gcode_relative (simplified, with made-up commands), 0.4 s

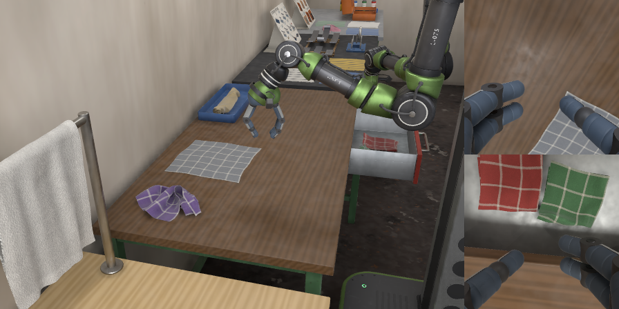R 217 -516 905, 0 0 -100, -21 98 0, 33, tips 0 -26 146, 12 24 147, -12 24 146. L 498 196 1056, 0 0 -100, 95 33 0, 33, tips 0 26 146, 12 -24 147, -12 -25 147. Base. Camera 223 1368 1585, 27 -85 -45, -96 -29 -3

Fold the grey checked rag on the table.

T1 G91 G1 X65.6 Y27.8 Z37.3 A-0.4 B-0.1 C12.1 S33.7
T2 G91 G1 X-0.2 Y-11.4 Z-2.5 A0.1 B0.0 C-2.8 S34.3
